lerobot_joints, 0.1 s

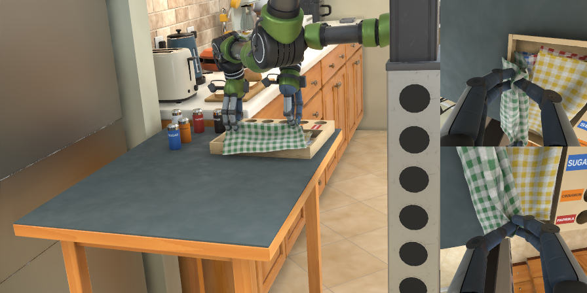R joints 1 -37 126 35 -87 91, 229 -173 93, 0 -9 -100, -5 -99 9, 0, tips 0 -5 143, 12 5 145, -12 7 145. L joints -50 19 72 14 -76 135, 406 -153 79, 2 34 -94, -5 -94 -34, 0, tips 0 7 143, 12 -6 145, -12 -6 145. Torso joints 807. Base. Camera -188 1393 525, 37 -88 -29, -93 -36 -9
{"right_j1.pos": 0.6, "right_j2.pos": -37.3, "right_j3.pos": 125.9, "right_j4.pos": 34.9, "right_j5.pos": -87.3, "right_j6.pos": 90.9, "right_grip.pos": 0, "right_thumb_x.pos": 0.0, "right_thumb_y.pos": -5.1, "right_thumb_z.pos": 142.5, "right_index_x.pos": 11.5, "right_index_y.pos": 5.5, "right_index_z.pos": 144.8, "right_middle_x.pos": -11.5, "right_middle_y.pos": 7.3, "right_middle_z.pos": 144.8, "left_j1.pos": -49.8, "left_j2.pos": 19.1, "left_j3.pos": 71.6, "left_j4.pos": 13.9, "left_j5.pos": -76.2, "left_j6.pos": 134.8, "left_grip.pos": 0, "left_thumb_x.pos": 0.0, "left_thumb_y.pos": 6.6, "left_thumb_z.pos": 143.0, "left_index_x.pos": 11.5, "left_index_y.pos": -6.4, "left_index_z.pos": 144.7, "left_middle_x.pos": -11.5, "left_middle_y.pos": -6.4, "left_middle_z.pos": 144.7, "t1.pos": 806.9, "forward.pos": 0.0, "left.pos": 0.0, "turn_left.pos": 0.0}

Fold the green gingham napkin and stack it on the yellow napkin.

{"right_j1.pos": 4.9, "right_j2.pos": -36.9, "right_j3.pos": 124.1, "right_j4.pos": 31.7, "right_j5.pos": -88.5, "right_j6.pos": 86.6, "right_grip.pos": 0, "right_thumb_x.pos": 0.0, "right_thumb_y.pos": 4.8, "right_thumb_z.pos": 137.6, "right_index_x.pos": 11.5, "right_index_y.pos": -2.7, "right_index_z.pos": 141.8, "right_middle_x.pos": -11.5, "right_middle_y.pos": -0.6, "right_middle_z.pos": 141.5, "left_j1.pos": -51.6, "left_j2.pos": 22.7, "left_j3.pos": 65.0, "left_j4.pos": 12.9, "left_j5.pos": -73.4, "left_j6.pos": 136.2, "left_grip.pos": 0, "left_thumb_x.pos": 0.0, "left_thumb_y.pos": -3.1, "left_thumb_z.pos": 138.7, "left_index_x.pos": 11.5, "left_index_y.pos": 2.3, "left_index_z.pos": 140.9, "left_middle_x.pos": -11.5, "left_middle_y.pos": 1.6, "left_middle_z.pos": 141.4, "t1.pos": 806.9, "forward.pos": 0.0, "left.pos": 0.0, "turn_left.pos": 0.0}
